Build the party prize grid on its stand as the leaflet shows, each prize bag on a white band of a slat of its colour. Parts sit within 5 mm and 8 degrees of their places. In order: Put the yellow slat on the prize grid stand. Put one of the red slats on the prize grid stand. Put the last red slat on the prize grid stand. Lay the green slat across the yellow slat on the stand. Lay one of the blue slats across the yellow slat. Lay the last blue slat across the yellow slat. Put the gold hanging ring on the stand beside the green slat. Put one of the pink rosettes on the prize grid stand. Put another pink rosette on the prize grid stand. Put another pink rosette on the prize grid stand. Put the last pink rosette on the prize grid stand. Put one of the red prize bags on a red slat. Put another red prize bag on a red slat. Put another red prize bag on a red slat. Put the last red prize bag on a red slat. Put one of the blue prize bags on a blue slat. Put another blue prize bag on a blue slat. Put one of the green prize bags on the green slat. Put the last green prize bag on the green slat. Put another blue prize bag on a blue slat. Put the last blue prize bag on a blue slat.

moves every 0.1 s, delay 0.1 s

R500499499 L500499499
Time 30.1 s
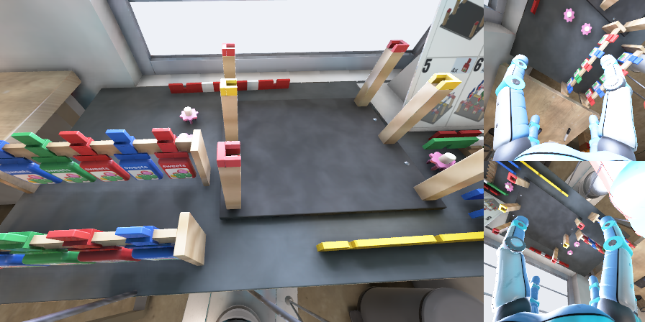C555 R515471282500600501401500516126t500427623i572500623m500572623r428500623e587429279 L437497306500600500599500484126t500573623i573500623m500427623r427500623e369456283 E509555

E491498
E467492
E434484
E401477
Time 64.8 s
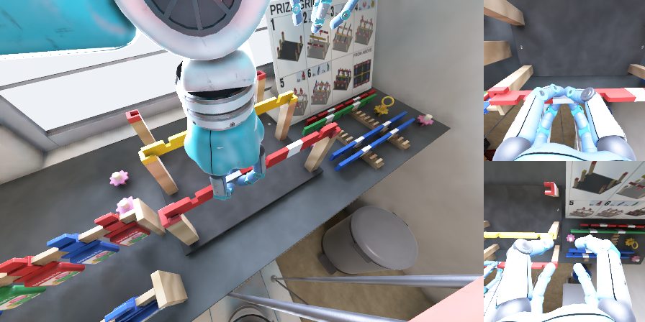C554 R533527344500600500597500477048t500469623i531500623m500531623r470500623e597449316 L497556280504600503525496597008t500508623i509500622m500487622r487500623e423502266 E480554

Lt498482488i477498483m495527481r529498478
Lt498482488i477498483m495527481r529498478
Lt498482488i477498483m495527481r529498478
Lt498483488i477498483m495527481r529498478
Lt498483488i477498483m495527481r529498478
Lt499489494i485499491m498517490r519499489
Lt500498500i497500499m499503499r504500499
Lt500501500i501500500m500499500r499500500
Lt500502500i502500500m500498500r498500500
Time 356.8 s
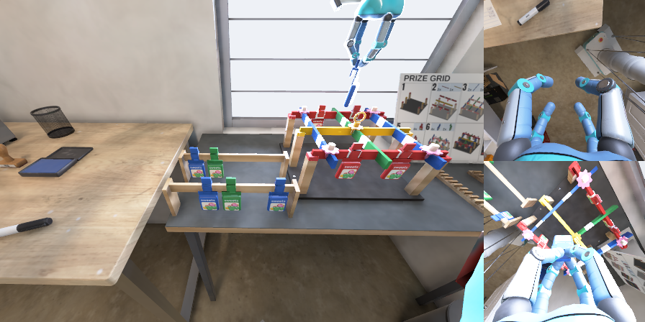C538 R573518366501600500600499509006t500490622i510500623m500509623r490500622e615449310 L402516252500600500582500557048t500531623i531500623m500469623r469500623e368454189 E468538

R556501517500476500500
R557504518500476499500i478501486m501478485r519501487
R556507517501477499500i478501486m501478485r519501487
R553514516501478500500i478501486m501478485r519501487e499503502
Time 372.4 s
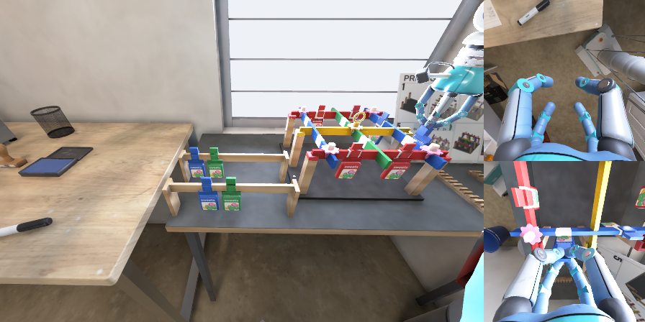C538 R619550348502600501572498569006t500491623i510500622m500510623r490500623e629450293 L402516252500600500582500557048t500531623i531500623m500469623r469500623e368454189 E468538

R495501500499500500500i481499487m498479486r521499486
R495501500i481499487m498479486r521499486
R495500500i481499488m498479487r521499487
R495500499499500500500i481499487m498479486r521499487
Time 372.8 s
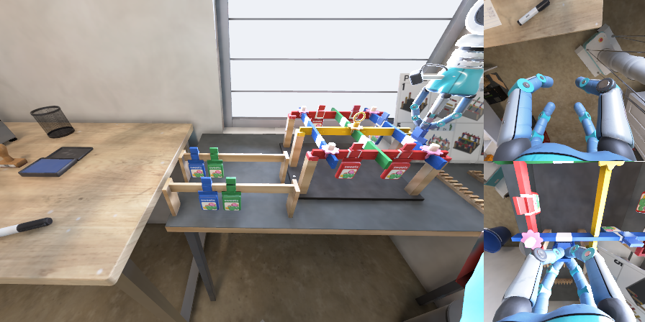C538 R616551349502600499572499569006t500491623i510500622m500510623r490500623e628450294 L402516252500600500582500557048t500531623i531500623m500469623r469500623e368454189 E468538

R495501499i481499487m498479486r521499487
R495501500499500500500i481499487m498479486r521499487
R495502500i481499487m498479486r521498487
R497503500i481498487m498479486r521498487
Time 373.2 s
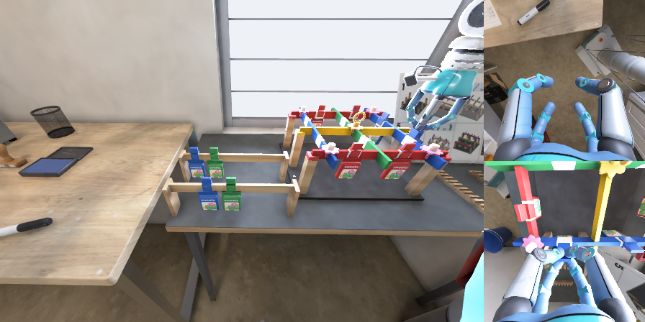C538 R614552349502600498572500569006t500491623i510500622m500510623r490500623e628451296 L402516252500600500582500557048t500531623i531500623m500469623r469500623e368454189 E468538

R499504500i481498487m498479486r521498487
R500505500i481498488m498479487r521498487
R501505499t499515490i481498487m498479486r521498487
R501505499500500500500i481498487m498479486r521498487
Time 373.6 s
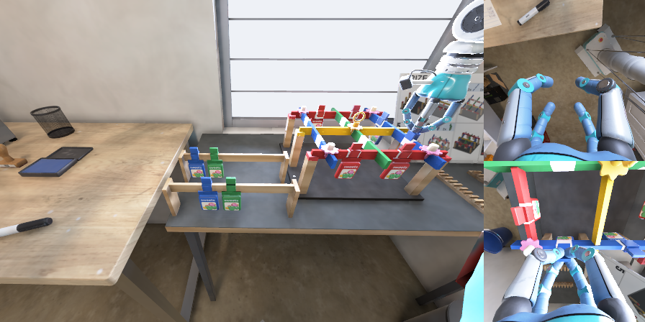C538 R614554349503600498573500569006t500491623i510500622m500510623r490500623e627452297 L402516252500600500582500557048t500531623i531500623m500469623r469500623e368454189 E468538

R500504500i481498488m498479487r521498487
R501504500t499515491i481498488m498479487r521498487
R501505499t499515491i481498488m498479487r521498487
R500505499t499515491i481498487m498479486r521498487
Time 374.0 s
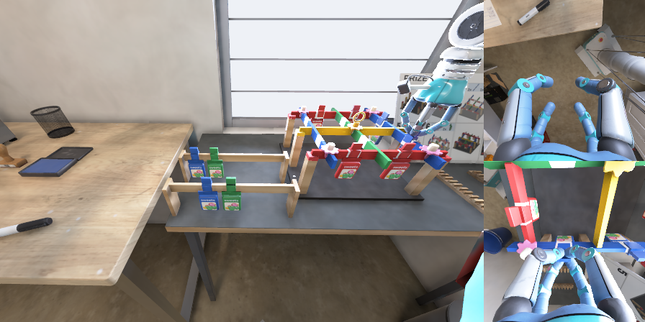C538 R614556349503600498573500569005t500491622i510500622m500510623r490500623e626452299 L402516252500600500582500557048t500531623i531500623m500469623r469500623e368454189 E468538

Rt499515491i481498487m498479486r521498487
R500499500t499515491i481498488m498479487r521498487
Rt499515491i481498488m498479487r521498487
Rt499515491i481498488m498479487r521498487
Rt499515490i481498487m498479486r521498486
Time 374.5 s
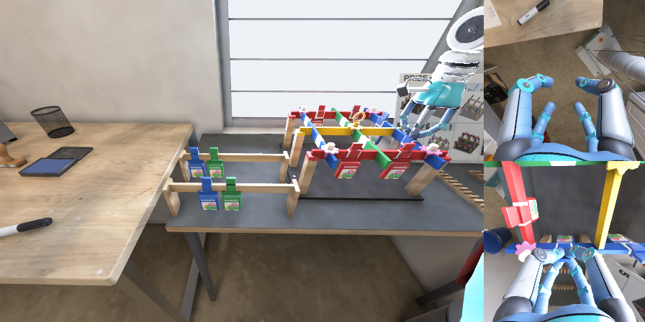C538 R614557349503600498573500569005t500491622i510500622m500510623r490500623e626453299 L402516252500600500582500557048t500531623i531500623m500469623r469500623e368454189 E468538

Rt499515490i481498487m498479486r521498487
Rt499515490i481498487m498479486r521498487
Rt499512493i484498491m498483490r517498490
Rt500505498i494499497m499493497r507499497
R501500499t500499500i501500500m500501500r499500500
Rt500498500i502500500m500502500r498500500
R500500499t500497499i503500499m500503499r497500499
Rt500496500i504500500m500504500r496500500
R500499500t500489500i511500500m500510500r490500500
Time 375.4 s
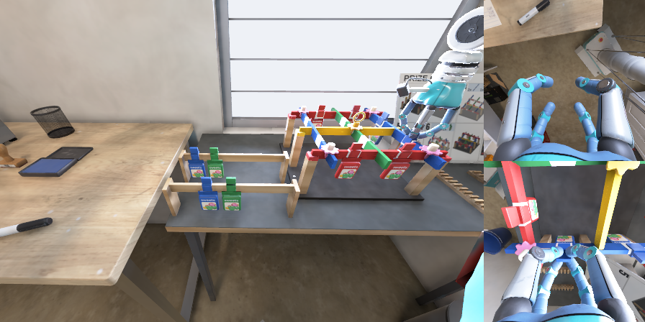C538 R614557349503600498573500569012t500488623i512500622m500513623r487500623e626453299 L402516252500600500582500557048t500531623i531500623m500469623r469500623e368454189 E468538

Ri511500501m500510500
Rt500494500i506500501m500506500r494500500
R501498500t500497500i503500501m500504500r497500500
R501491499t500491500i509500500m500509500r490500500
